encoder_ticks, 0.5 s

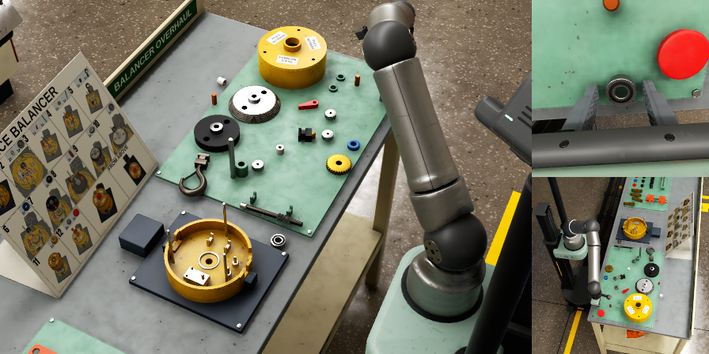R joints 34 43 -39 90 30 59 -79, 328 -492 949, 0 0 -100, -4 -100 0, 49. Torso joints 525. Camera -28 951 2236, 29 -60 -74, -91 -42 -1
2433,2536,1608,3067,2389,2714,1153,49,525

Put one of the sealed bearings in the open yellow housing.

2433,2536,1608,3067,2389,2713,1153,0,525
